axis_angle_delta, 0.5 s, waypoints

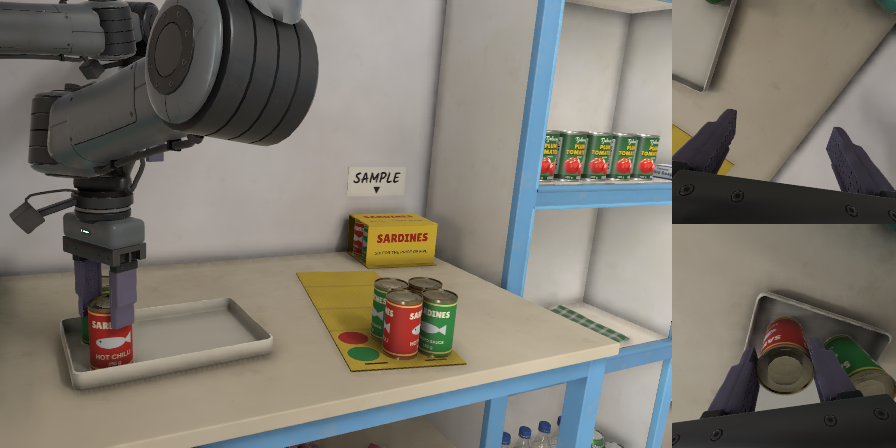R 46 67 82, 0 0 -100, -20 98 0, 52. L 228 319 251, 0 0 -100, 0 100 0, 94. Base. Camera -255 -583 361, 73 65 -22, 68 -73 6

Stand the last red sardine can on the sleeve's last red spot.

right position: 1.9 -0.9 5.5; rotation: 0.53 -0.75 -0.39 0.1; gripper: 4.2
